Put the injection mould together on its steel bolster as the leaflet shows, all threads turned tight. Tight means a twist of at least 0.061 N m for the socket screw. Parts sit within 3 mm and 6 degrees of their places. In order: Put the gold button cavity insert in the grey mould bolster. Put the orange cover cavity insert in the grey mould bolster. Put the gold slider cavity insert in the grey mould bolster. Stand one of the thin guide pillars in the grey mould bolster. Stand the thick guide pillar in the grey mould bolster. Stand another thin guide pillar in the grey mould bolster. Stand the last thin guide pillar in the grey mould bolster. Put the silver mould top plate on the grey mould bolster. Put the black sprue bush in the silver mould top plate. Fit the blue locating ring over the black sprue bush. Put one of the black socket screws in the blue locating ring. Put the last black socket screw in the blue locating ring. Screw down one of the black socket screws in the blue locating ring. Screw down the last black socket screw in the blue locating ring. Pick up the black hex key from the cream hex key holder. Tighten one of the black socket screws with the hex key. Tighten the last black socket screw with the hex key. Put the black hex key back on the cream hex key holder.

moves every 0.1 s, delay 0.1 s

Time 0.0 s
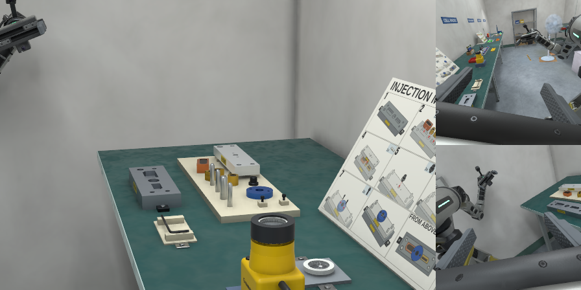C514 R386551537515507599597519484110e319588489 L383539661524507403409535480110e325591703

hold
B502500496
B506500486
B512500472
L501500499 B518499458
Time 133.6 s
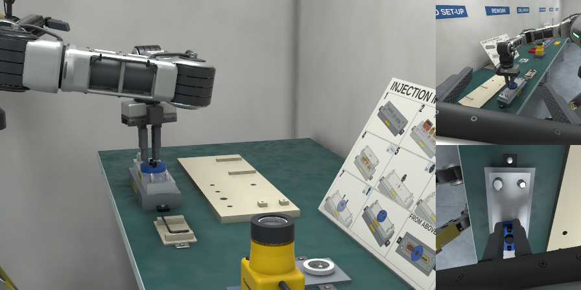C514 R462602626500600500583500556015e487549559 L399539675576507435437535431110e327591676

R500500500500490500500
R501500501500534500500
R502500502500556500500
R503500502500560500500
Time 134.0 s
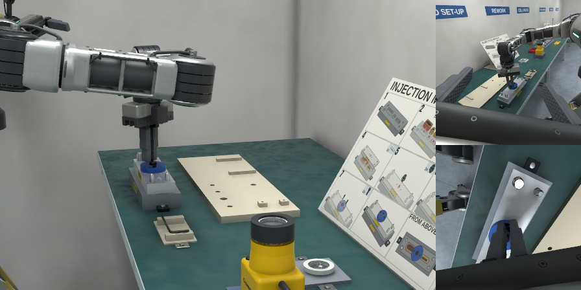C514 R461602626500600500571500570007e487548559 L399539675576507435437535431110e327591676

R503500501500560500500
R503500500500560500500
R503500499500560500500
R502500499500552500510
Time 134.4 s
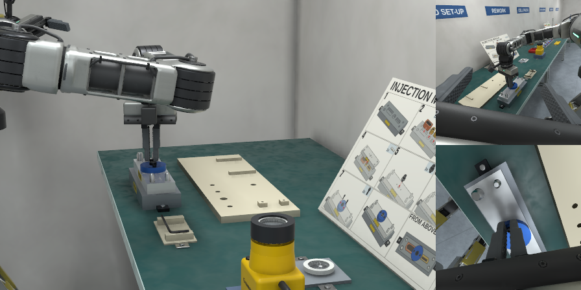C514 R463602627500600500599500489007e486551558 L399539675576507435437535431110e327591676

R500500500500510500508
R498500501500466500500
R497500501500444500500
R497500500500440500500
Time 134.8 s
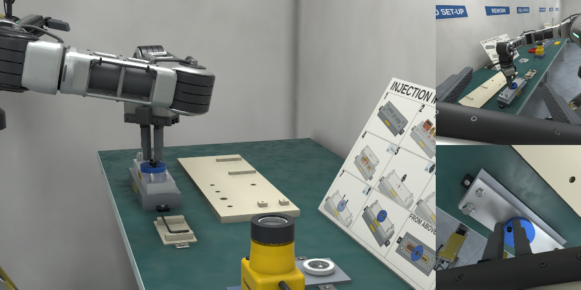C514 R463602627500600500596500471015e486551558 L399539675576507435437535431110e327591676

R497500499500440500500
R497500499500440500500
R498500498500440500500
R498500498500444500500
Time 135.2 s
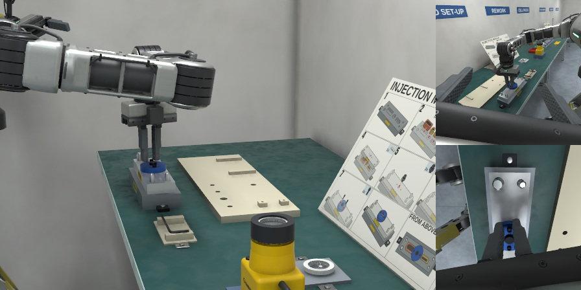C514 R462602626500600500583500556015e486549559 L399539675576507435437535431110e327591676

R499499498500465500500
R499500499500487500500
R500500500
hold
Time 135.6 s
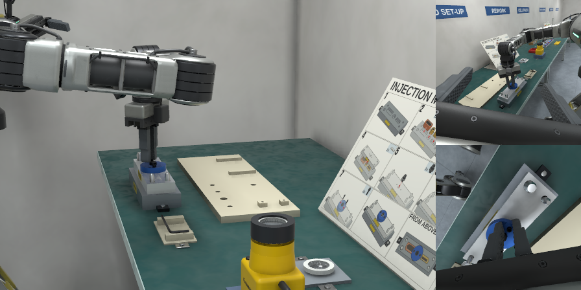C514 R461602626500600500542500591015e487547558 L399539675576507435437535431110e327591676

hold
hold
R500501500
R501501500
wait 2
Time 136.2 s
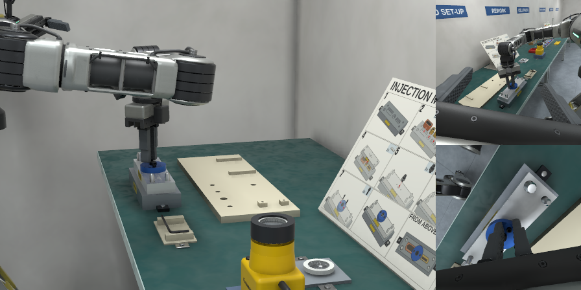C514 R461602626500600500542500591015e487547558 L399539675576507435437535431110e327591676

hold
R501500501500525500485
R501500502500549500500
R502500502500559500500
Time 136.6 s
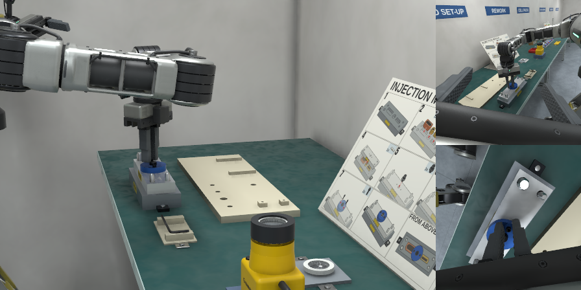C514 R462602626500600500563500578007e487548558 L399539675576507435437535431110e327591676

R502500502500560500500
R503500501500560500500
R503500501500560500500
R503500500500560500500
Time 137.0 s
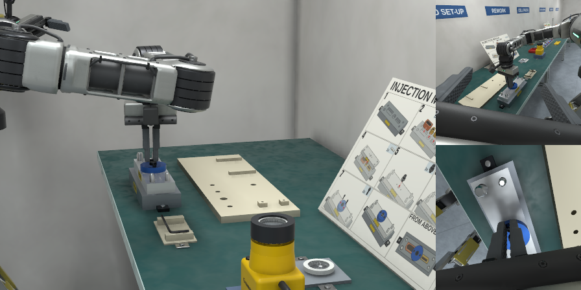C514 R463602626500600500600500500007e486550559 L399539675576507435437535431110e327591676

R503500500500552499510
R501500500500511499508
R499500501501466500500
R497500501500444500500
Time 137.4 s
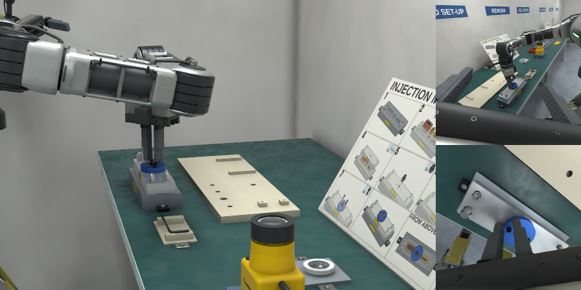C514 R463602626500600500592500461015e486552558 L399539675576507435437535431110e327591676

R497500500500440500500
R497500499500440500500
R497500498500440500500
R497500498500440500500
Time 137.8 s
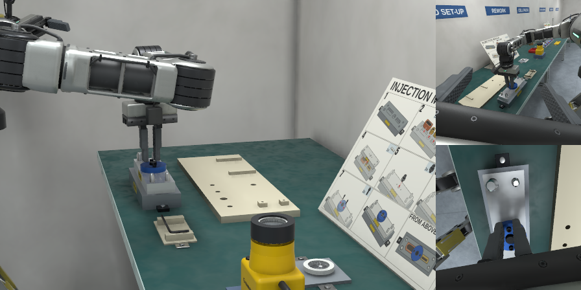C514 R462602626500600500589500546015e486549559 L399539675576507435437535431110e327591676

R498500498500448500485
R500500500500489500500
R501500501500534501500
R502500502500556501500
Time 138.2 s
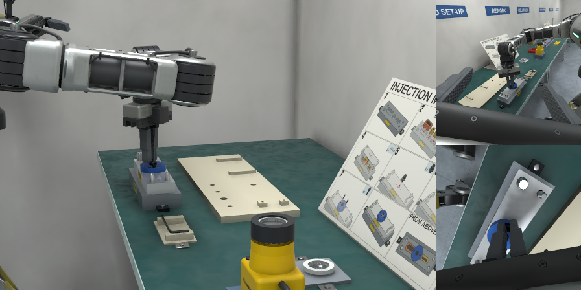C514 R462602626500600500563500578007e487548558 L399539675576507435437535431110e327591676

R503500502500560500500
R503500501500560499500
R503500501500560500500
R503500500500560500500
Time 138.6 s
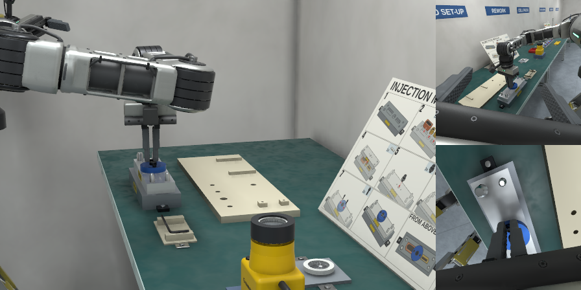C514 R463602627500600500600500500007e486550558 L399539675576507435437535431110e327591676

R503500499500552500510
R501500500500511500508
R498500501500466500500
R497500501500444500500
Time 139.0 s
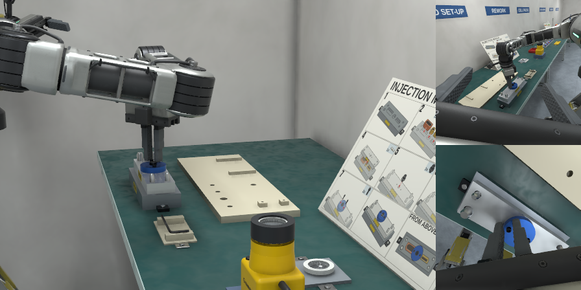C514 R463602626500600500592500461015e486552558 L399539675576507435437535431110e327591676

R497500500500440500500
R497500499500440500500
R497500499500440500500
R497500498500440500500
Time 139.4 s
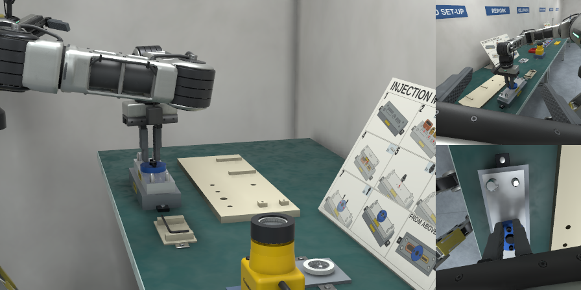C514 R462602626500600500589500546015e486549559 L399539675576507435437535431110e327591676

R498500498500448500485
R500500499500489500500
R501500501500534500500
R502500502500556500500
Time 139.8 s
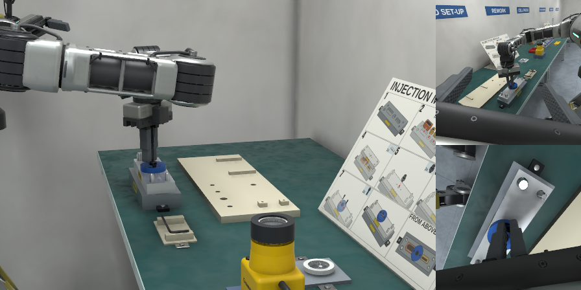C514 R461602626500600500563500577007e487548558 L399539675576507435437535431110e327591676

R503500502500560500500
R503500501500560500500
R503500500500560500500
R503500499500560500500
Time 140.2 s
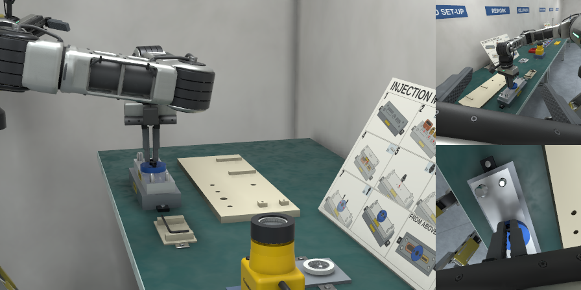C514 R463602627500600500600500500007e486550559 L399539675576507435437535431110e327591676

R503500499500552500510
R501500500500511500508
R498500501500466499500
R497500501500444499500
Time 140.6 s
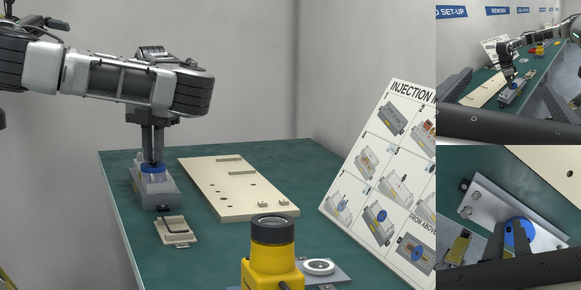C514 R463602626500600500592500461015e486552558 L399539675576507435437535431110e327591676

R497500500500440500500
R497500499500440501500
R497500499500440500500
R497500498500440500500
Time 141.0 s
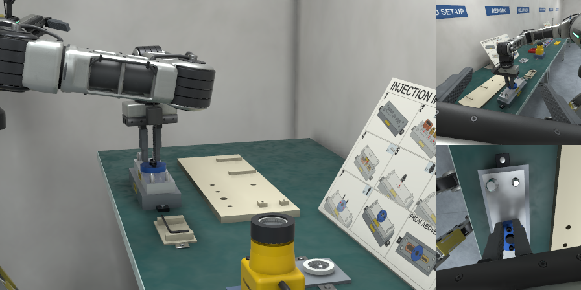C514 R462602626500600500589500546015e486550559 L399539675576507435437535431110e327591676

R498500498500448500485
R500499500500489500500
R501500501500534500500
R502500502500556500500
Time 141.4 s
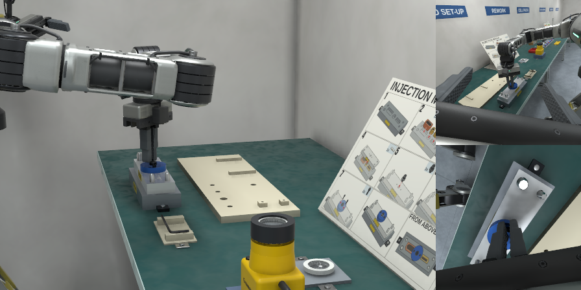C514 R461602626500600500563500577007e487548558 L399539675576507435437535431110e327591676

R503500502500560500500
R503500501500560500500
R503500500500560500500
R503500500500560500500
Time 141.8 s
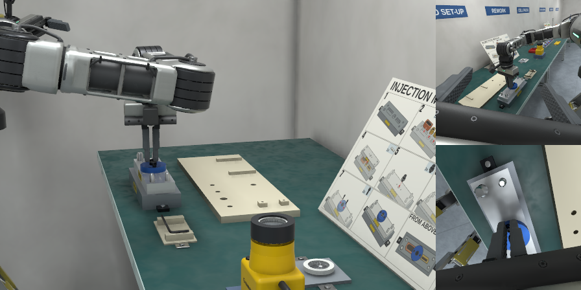C514 R463602627500600500600500500007e486550559 L399539675576507435437535431110e327591676

R503500499500556500500
R502500499500535500500
R501500500500513500500
hold
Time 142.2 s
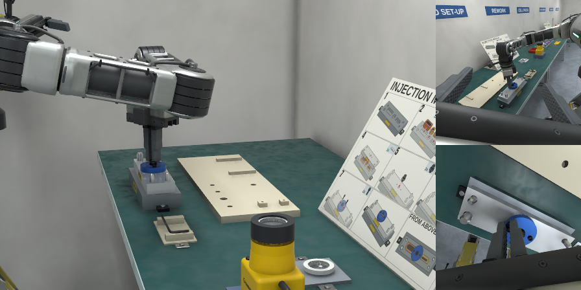C514 R463602626499600500580500440007e486553558 L399539675576507435437535431110e327591676

hold
R499500501500475499510
R498500501500450499508
R497500501500441500500
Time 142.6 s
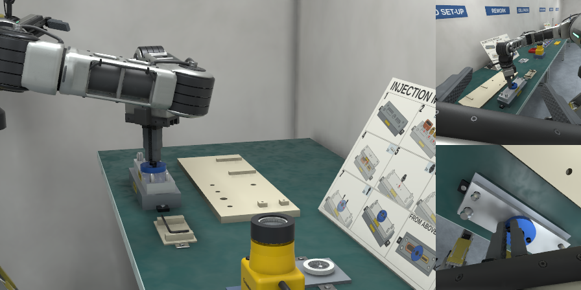C514 R463602627500600500592500461017e486552558 L399539675576507435437535431110e327591676

R497500500500440501500
R497500499500440501500
R497499498500440500500
R497500498500440500500
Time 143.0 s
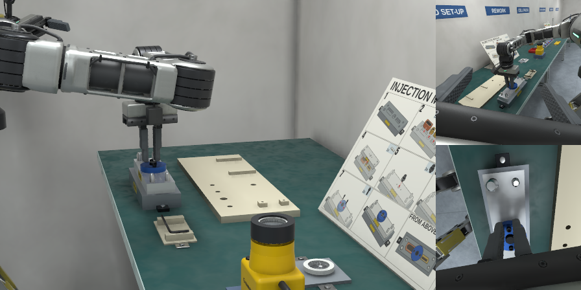C514 R462602626500600500588500547015e486550559 L399539675576507435437535431110e327591676

R498500498500448500485
R500500500500489500500
R502500501500534500500
R502500502500556500500
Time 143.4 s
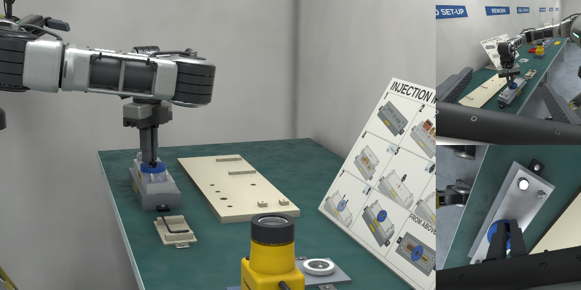C514 R461602626500600500563500578007e487548558 L399539675576507435437535431110e327591676

R503500502500560500500
R503500501500560500500
R503500501501560500500
R503499500500560500500
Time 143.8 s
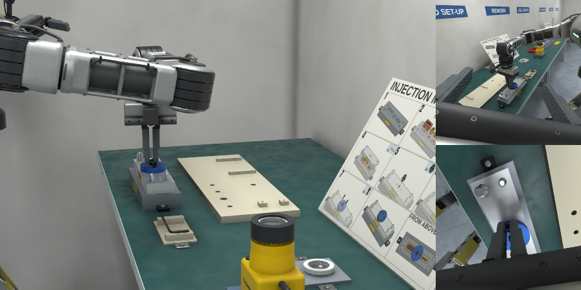C514 R463602627500600500600500500007e486550559 L399539675576507435437535431110e327591676

R503499499500552500510e500501499
R501499500500511499508
R499499501500466499500
R496501501500444500500
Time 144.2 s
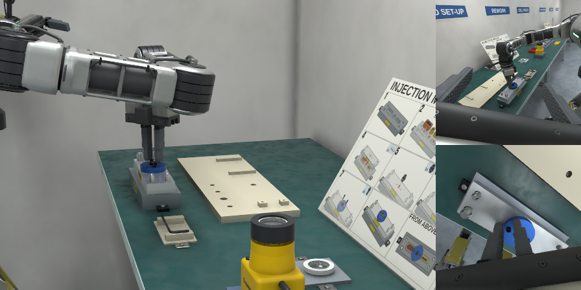C514 R463602627500600500592500461015e486551558 L399539675576507435437535431110e327591676

R496501500500440500500
R497500499500440500500
R498500499500440500500
R498500498500440500500
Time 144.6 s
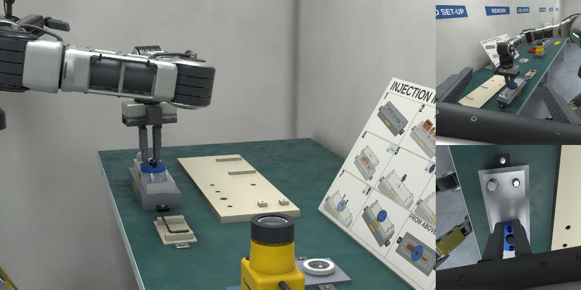C514 R462602626500600500588500547015e487549559 L399539675576507435437535431110e327591676

R498500498500448500485
R499500499500489500500
R501500501500534500500
R502500502500556500500
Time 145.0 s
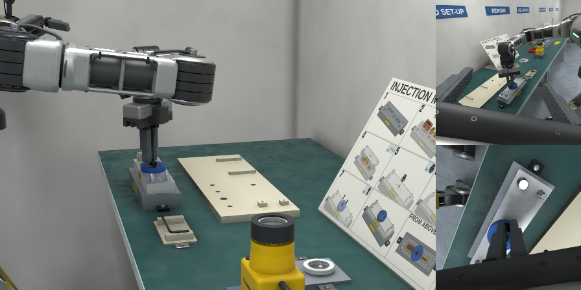C514 R462602626500600500563500578007e487547558 L399539675576507435437535431110e327591676

R503500502500560500500
R503500501500560500500
R503500500500560500500
R503500500500560500500
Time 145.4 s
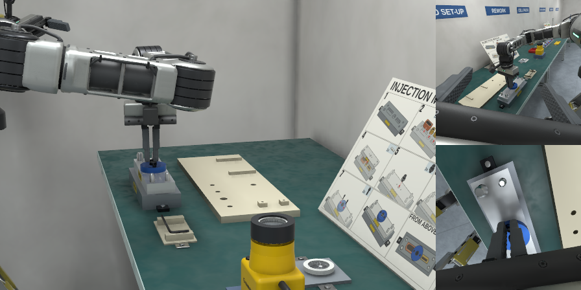C514 R463602627500600500600500500007e486550559 L399539675576507435437535431110e327591676

R503500499500552500510
R501500500500511500508
R499500501500466500500
R497500501500444500500
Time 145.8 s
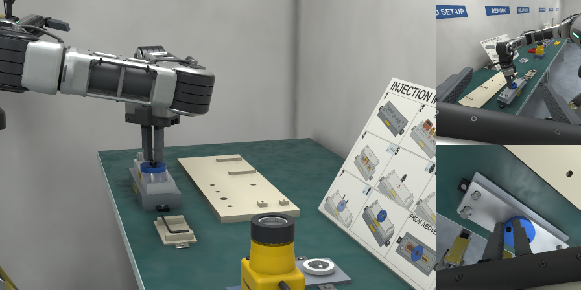C514 R463602626500600500592500461015e486552558 L399539675576507435437535431110e327591676

R496500500500440500500
R497500499500440500500
R497500499500440500500
R498500498500440500500
